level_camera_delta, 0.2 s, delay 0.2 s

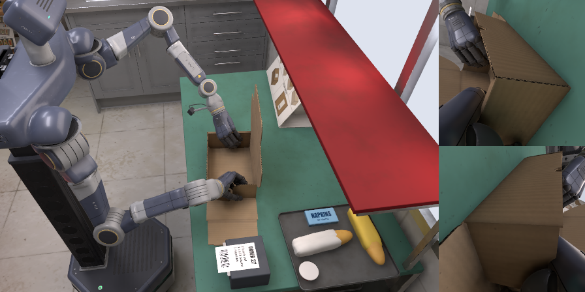R 54 962 702, 67 74 -1, 1 1 100, 3, tips 14 35 124, 21 54 124, 3 52 125, -12 53 122, -28 54 109. L 40 957 946, 52 85 1, -2 0 100, 5, tips 13 -35 124, 21 -56 124, 4 -56 125, -12 -56 121, -27 -55 110. Base. Camera 982, -1 72 70, 100 1 0

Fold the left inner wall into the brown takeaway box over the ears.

R504511500500499497497t501505499i500496500m500497499r500496500l500497500 L500502499500500501495t503486496i499504498m500503499r499502499l500501500 B500500500
